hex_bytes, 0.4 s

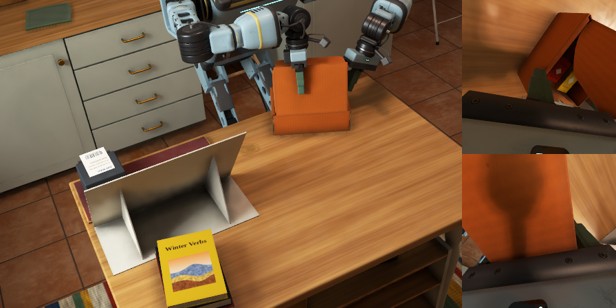R 132 1015 1532, 5 97 -23, -7 -23 -97, 89. L 292 1076 1589, -39 90 -21, -81 -44 -40, 0. Base. Camera 1163, -5 64 77, 100 9 0

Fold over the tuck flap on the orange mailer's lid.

7FB80080C7FB7F77FC007800800800800800800FFF800800800
